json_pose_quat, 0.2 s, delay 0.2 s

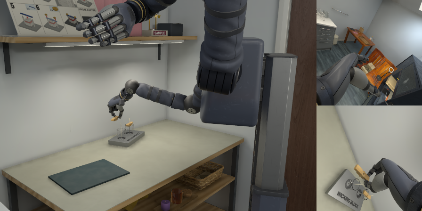R 625 -446 165, 3 -43 -90, 100 -5 6, 4, tips 15 33 124, 16 59 125, 7 45 63, -10 42 56, -22 42 51. L 365 414 614, 78 50 -39, 55 -83 3, 96, tips 15 12 123, 21 -106 124, 4 -106 125, -13 -107 122, -28 -104 102. Base. Camera 23 1093 609, 23 -95 -23, -97 -24 1
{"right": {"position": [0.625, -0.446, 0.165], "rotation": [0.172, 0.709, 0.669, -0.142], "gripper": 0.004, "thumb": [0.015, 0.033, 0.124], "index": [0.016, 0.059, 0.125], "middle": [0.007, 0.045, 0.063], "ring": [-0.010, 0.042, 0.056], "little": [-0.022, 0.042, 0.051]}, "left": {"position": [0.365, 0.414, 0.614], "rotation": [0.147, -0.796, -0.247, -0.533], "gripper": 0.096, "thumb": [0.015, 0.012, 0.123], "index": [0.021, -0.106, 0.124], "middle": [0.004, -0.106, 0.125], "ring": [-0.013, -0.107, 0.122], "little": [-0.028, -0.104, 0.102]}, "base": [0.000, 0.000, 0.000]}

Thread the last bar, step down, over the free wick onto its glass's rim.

{"right": {"position": [0.619, -0.515, 0.152], "rotation": [0.167, 0.736, 0.638, -0.150], "gripper": 0.000, "thumb": [0.016, 0.040, 0.122], "index": [0.017, 0.053, 0.123], "middle": [0.006, 0.044, 0.063], "ring": [-0.011, 0.042, 0.056], "little": [-0.021, 0.042, 0.051]}}
